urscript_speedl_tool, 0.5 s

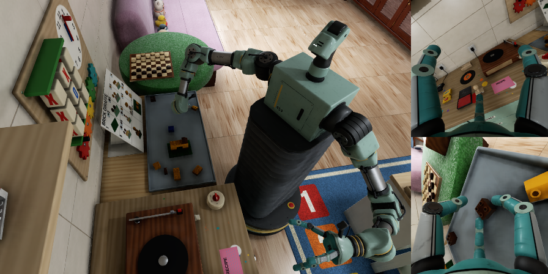R -114 1101 1102, -2 62 79, 2 79 -62, 51, tips 0 -33 146, 30 16 147, -30 17 147. L 314 790 168, -100 7 -5, -5 -3 100, 142, tips 0 82 147, 71 -41 147, -71 -41 147. Base. Camera 1138, 3 80 60, 100 -3 0

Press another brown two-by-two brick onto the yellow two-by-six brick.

speedl(in_tool([0.000, 0.000, 0.000, 0.00, 0.00, 0.00]), a=5) # right
rq_move(209) # right
set_thumb([0.000, 0.028, -0.005]) # right
set_index([-0.031, -0.016, -0.010]) # right
set_middle([0.032, -0.018, -0.009]) # right
speedl(in_tool([0.000, 0.000, 0.000, 0.00, 0.00, 0.00]), a=5) # left
rq_move(0) # left
set_thumb([0.000, 0.000, 0.000]) # left
set_index([0.000, 0.000, 0.000]) # left
set_middle([0.000, 0.000, 0.000]) # left
set_base([0.000, 0.000, 0.000])
